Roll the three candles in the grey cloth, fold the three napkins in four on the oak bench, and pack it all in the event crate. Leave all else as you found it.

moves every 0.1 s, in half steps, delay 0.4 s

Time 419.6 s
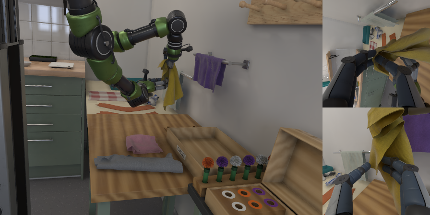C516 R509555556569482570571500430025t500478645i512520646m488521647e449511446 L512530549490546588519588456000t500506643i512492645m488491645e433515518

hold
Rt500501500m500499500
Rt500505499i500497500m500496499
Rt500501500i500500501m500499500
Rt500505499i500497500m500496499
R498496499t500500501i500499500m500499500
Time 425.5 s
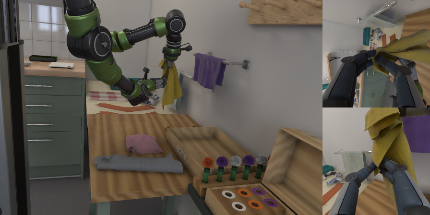C516 R509554556568484571572500431000t500495646i512505648m488504647e448512444 L512529550494546589516588456000t500506643i512492645m488491645e431515518

R488476489491494509500 L491482518504536500500
R489474487492494507500 L491482516504536500500
R489474487492494507500 L491482516504534497500
R491474488494496508500 L491482516504534497500
R491474488494496508500 L491484516504534497500
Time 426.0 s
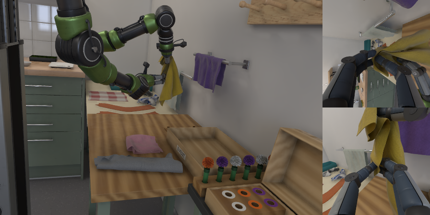C516 R506550554567493574574500433000t500495646i512505648m488504647e443515435 L511525554515544589506589455000t500506643i512492645m488491645e422517520

R489474487492494507500 L492486514503536499500
R489472487492494507500 L491486513503534499500
R489472487492494507500 L492486511503534499500
R489472487492496507500 L492486511504534497500
R489470487492496507500 L491488513504536497500
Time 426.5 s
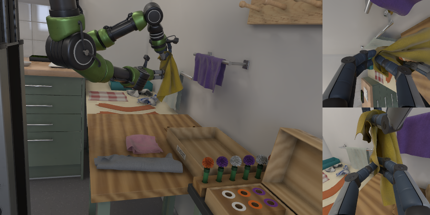C516 R504545552564501577577501436000t500495646i512505648m488504647e439517428 L511521558539542582495590457000t500506643i512492645m488491645e411519521

R489470487492494507500 L489488512504536497500
R489470487492494507500 L489488512504536497500
R491470488493494505500 L490488510502534496500
R491468488493496505500 L492488511502534496500
R490468485491496504500 L490490510502534496500
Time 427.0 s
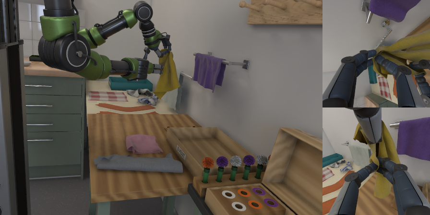C516 R502539550561510579579501439000t500495646i512505648m488504647e437518423 L510519560560540570485591461000t500506643i512492645m488491645e402519521

R490468485491494504500 L490490510503534495500
R490470485493494505500 L491492509502532496500
R491474488493496505500 L492492507502528496500
R491480491 L493494505504522497500
R495484493496498503500 L495496502501516498500
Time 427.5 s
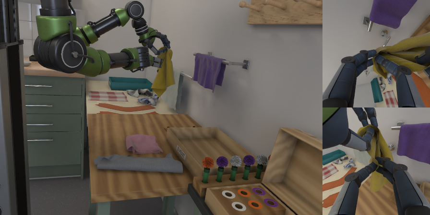C516 R500533548557518581582501442000t500495646i512505648m488504647e435518421 L508517563577537552477592468000t500506643i512492645m488491645e395518518

L497498501501510498500
R497494496
hold
hold
hold
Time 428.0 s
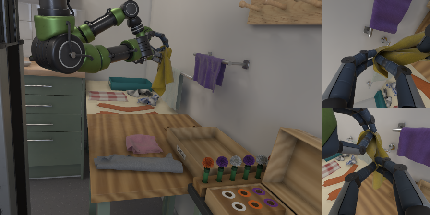C516 R499528546554524581583500445000t500495646i512505648m488504647e434518419 L507515564587535536474593474000t500506643i512492645m488491645e393518515

hold
L498498499
hold
hold
hold
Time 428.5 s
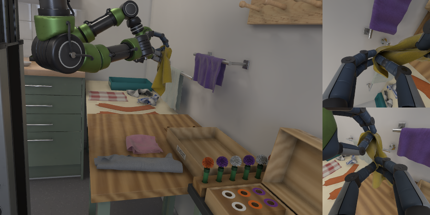C516 R499527545553524581584501445000t500495646i512505648m488504647e434518419 L507515564587534534473593475000t500506643i512492645m488491645e394518515

hold
hold
hold
hold
hold
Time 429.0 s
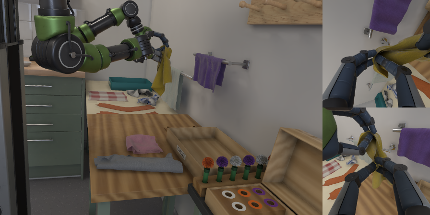C516 R499527545553524581584501445000t500495646i512505648m488504647e434518419 L507515564587534534473593475000t500506643i512492645m488491645e394518515

Lt500492497i500507497m500508497
L498498499t500495498i500505498m500506498
Lm500505498
R497498496 L496498500t500499500i500501500m500502499
Lt500506502i500496501m500497501
L495498502t500509502i500493501m500494501
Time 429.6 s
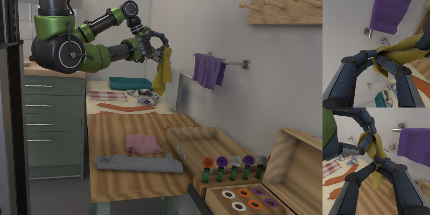C516 R499527545553524581584501445000t500495646i512505648m488504647e434518419 L507515564587534534473593475000t500506643i512492645m488491645e394518515

R497498496 L495498502t500511502i500491501m500492501
R497496496 L494498503t500509502
L492498502t500506500i500494500m500495500
R497496496 L491498504t500503500
R500496496 L488500509t500504500i500495500m500495500
R502492492496504503500 L486502517500502500500t500503500
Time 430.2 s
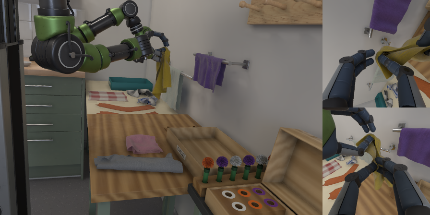C516 R499527545553524581584501445000t500495646i512505648m488504647e434518419 L506515565587534534473593475011t500515645i512487646m488486646e393518515

R504488488495506504500 L481506526500504500500t500504500i500495500m500495500
R506484485494508506500 L479510534500504500500t500503500
R508484486494508503500 L478512536500504500500t500503500i500497500m500497500
R510484485492508502500 L483512532m500498500
R510484485491506500500 L487514525500502500500
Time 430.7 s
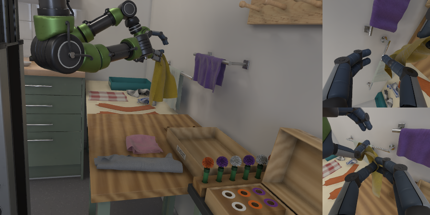C516 R499527545553525581583501445000t500495646i512505648m488504647e434519419 L505515567588534534473593475026t500522646i512479646m488479647e393518514

R510486485488506496500 L493516517498500499500
R509486487484504491500 L496518512495500497500
R509486487480504487500 L498518508490500497500
R509486487475504482500 L497520510488500496500
R511488488473504479500 L500522509485500494500
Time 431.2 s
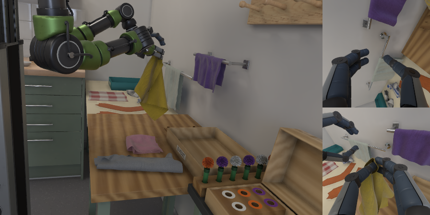C516 R501524542557531576580500440000t500495646i512505648m488504647e434519419 L501518574588535531472593475033t500526646i512476646m488475647e395518512

R511488488469502477500 L501526507483498493500
R511488488466502475500 L502526505481498492500
R512488486463502476500 L502526505480498491500
R514488487461502475500 L502528505478500490500
R513488489460502476500 L502528505478500490500
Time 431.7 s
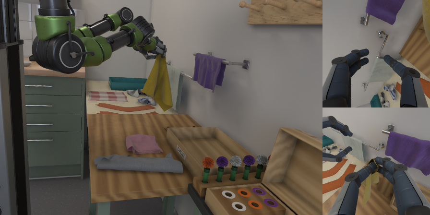C516 R504521539563536569577482439000t500496646i512505648m488504647e435518420 L501523577589534529475592469033t500526646i512475646m488475647e396518512

R510488490462502477500 L503528504480500491500
R510488490463504480500 L503528504480500491500
R510490490464504483500 L502526501480500491500
R509490491465504486500 L500526500481500492500
R507492490465502488500 L501526498481500492500
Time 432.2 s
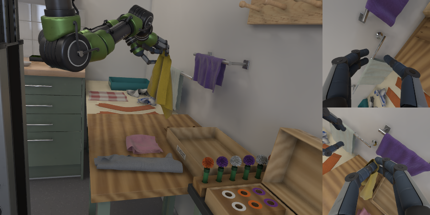C516 R507519536571541558571452448000t500496646i512505648m488504647e438518425 L502529578591533524481587455033t500526646i512475646m488475647e397518512

R506490492466502491500 L500528496481502492500
R509492491464502490500 L501528494481502492500
R508492493464504490500 L502528492481502492500
R508492493465504488500 L502528492481502492500
R506492492465504488500 L502528492481502492500
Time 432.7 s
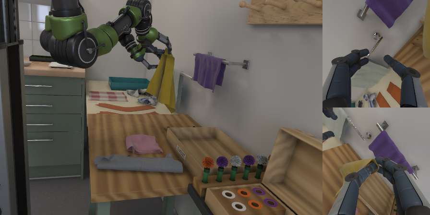C516 R510517534577545545562431462000t500496646i512505648m488504647e441516433 L503535579593530520486580442033t500526646i512475646m488475647e399518512

R506492492464504490500 L502528492480504491500
R506492494464504490500 L501528489480504491500t500499500
R506494494464504490500 L502528488480504491500
R506496494466504491500 L502528488481504492500
R506494494468504492500 L502526488481504492500
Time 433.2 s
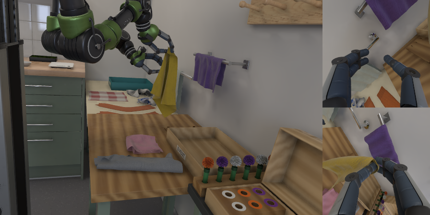C516 R512516533582549531555419481000t500496646i512505648m488504647e444513442 L503542578595527514490572431033t500526646i512475646m488475647e400518513

R503496495472502494500 L502522488485504494500
R502496496478502495500 L501516489488502496500
R500496496486502497500 L500510491492502498500
hold
hold
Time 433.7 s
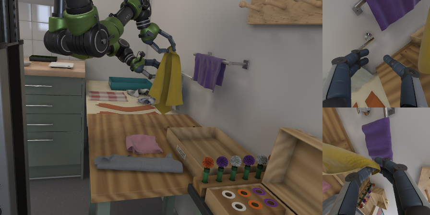C516 R514515532586549515549413502000t500496646i512505648m488504647e445510451 L504548576597523507492561421033t500525646i512475646m488475647e402518515

hold
hold
R498500499
hold
hold
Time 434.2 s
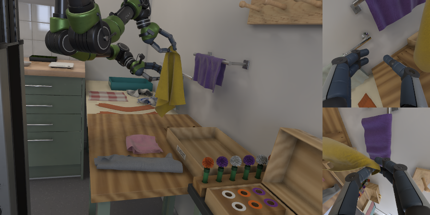C516 R514515531587548509547412510000t500496646i512505648m488504647e446508454 L505551574598521505492556418033t500525646i512475646m488475647e402519516

hold
hold
hold
hold
hold
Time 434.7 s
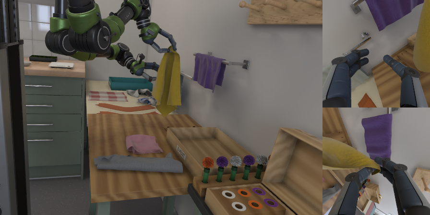C516 R514515531587548509547413510000t500496646i512505648m488504647e446508454 L505551574598522505491556418033t500525646i512475646m488475647e402519516

hold
hold
hold
hold
hold
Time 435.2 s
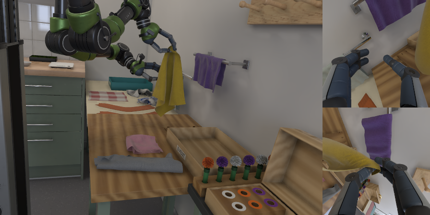C516 R514515531587548509547413510000t500496646i512505648m488504647e446508454 L505551574598521505491556418033t500525646i512475646m488475647e402519516

hold
hold
hold
hold
hold
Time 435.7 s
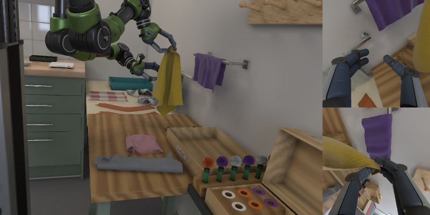C516 R514515531587548509547413510000t500496646i512505648m488504647e446508454 L505551574598522505491556418033t500525646i512475646m488475647e402519516

hold
hold
hold
hold
hold
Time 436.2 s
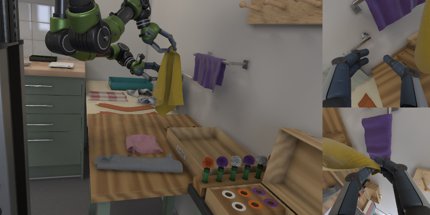C516 R514515531587548509547413510000t500496646i512505648m488504647e446508454 L505551574598522505491556418033t500525646i512475646m488475647e402519516

hold
hold
hold
hold
hold
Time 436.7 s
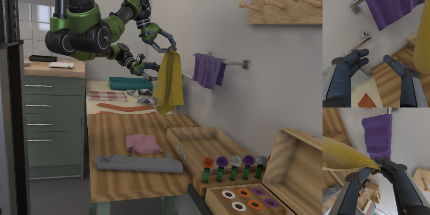C516 R514515531587548509547413510000t500496646i512505648m488504647e446508454 L505551574598522505491556418033t500525646i512475646m488475647e402519516

hold
hold
hold
hold
hold
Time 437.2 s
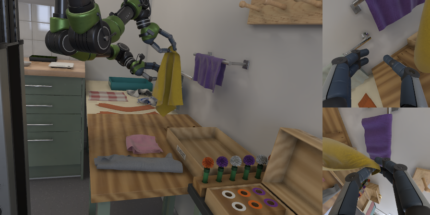C516 R514515531587548509547413510000t500496646i512505648m488504647e446508454 L505551574598522505491556418033t500525646i512475646m488475647e402519516

hold
hold
hold
hold
hold
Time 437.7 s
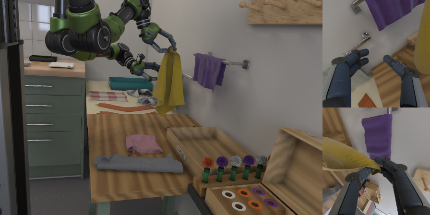C516 R514515531587548509547413510000t500496646i512505648m488504647e446508454 L505551574598522505491556418033t500525646i512475646m488475647e402519516

hold
hold
hold
L491502491495500497500i500501500m500501500
L484506483488502496500
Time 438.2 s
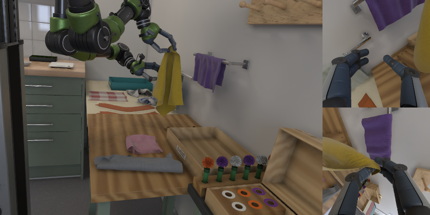C516 R514515531587548509547413510000t500496646i512505648m488504647e446508454 L505551574598522505491556418033t500525646i512475646m488475647e402519516

L473512470482502495500
L467516460477504492500t500499500
L460522447471506491500
L460524440467510489500
L461524434466512491500m500501500
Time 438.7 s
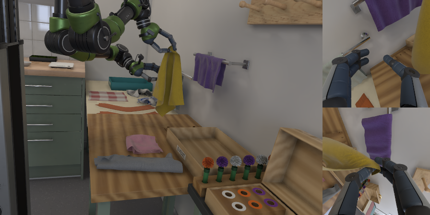C516 R514515531587548509547413510000t500496646i512505648m488504647e446508454 L503552573598520503492553416032t500525646i512476646m488476647e402519515

R499498497 L464524431466514491500t500499500
L468522428468516492500i500501500
L471522428468518492500i500499500
L474524422467522494500i500501500m500501500
L478524418469526495500i500499500m500501500
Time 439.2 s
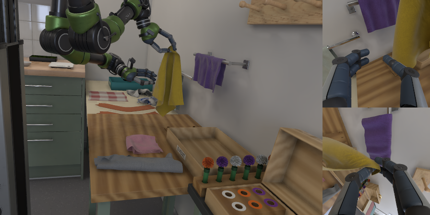C516 R514515531587548509547413510000t500496646i512505648m488504647e446508454 L495557561599514493489533406031t500524646i512476646m488477647e399518511

L485520422473528495500i500502500
L491514427480528496500
L499510438485524499500
L506506446489522499500i500499500
L514502453494518499500i500501500
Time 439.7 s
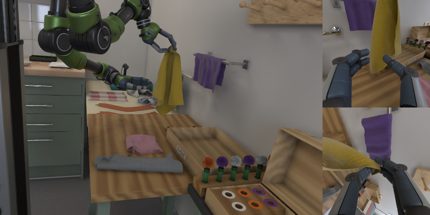C516 R514515531587548509547413510000t500496646i512505648m488504647e446508454 L490562544597505476476510404029t500523646i512476646m488478647e399518509

L518500458496518498500
L522500464498516499500i500501500
L526500469498514499500
L527500476497512501500
L527500480497510501500
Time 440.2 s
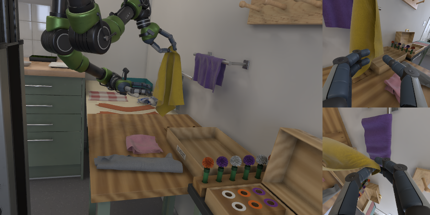C516 R514515531587548509547413510000t500496646i512505648m488504647e446508454 L491564531592500460460501408028t500523646i512478646m488478646e399518513

L524498490
L520498493500504500500
hold
L504498497502502501500
hold
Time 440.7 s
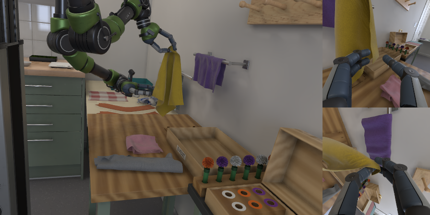C516 R514515531587548509547413510000t500496646i512505648m488504647e446508454 L496564526587499451451500413028t500523646i512479646m488478646e402519518

hold
hold
hold
hold
hold
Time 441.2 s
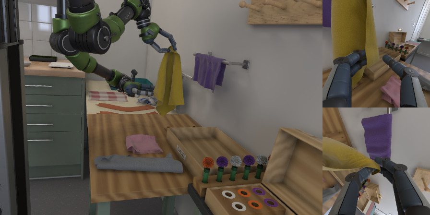C516 R514515531587548509547413510000t500496646i512505648m488504647e446508454 L499564525586500450450500414028t500523646i512479646m488478646e404519520

hold
hold
hold
hold
hold
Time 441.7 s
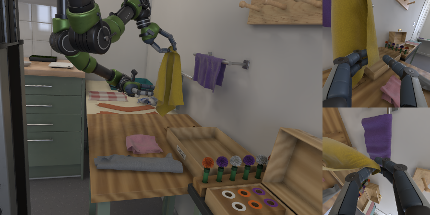C516 R514515531587548509547413510000t500496646i512505648m488504647e446508454 L499564525586500450450500414028t500523646i512479646m488478646e404519520

hold
hold
hold
hold
hold
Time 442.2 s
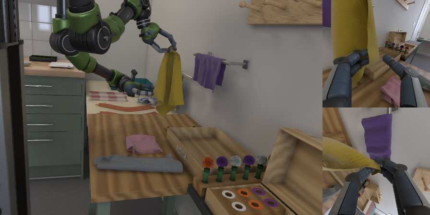C516 R514515531587548509547413510000t500496646i512505648m488504647e446508454 L498564525586500450450500414028t500523646i512479646m488478646e404519519

hold
Lt500498500i500501500m500501500
Lt500497499m500502500
L501500498t500499500i500500501m500501500
Lt500497499i500502500m500502500
Lt500500501i500501500m500501500
hold
Lt500500501i500501500
L498498499t500495498i500504499m500503499
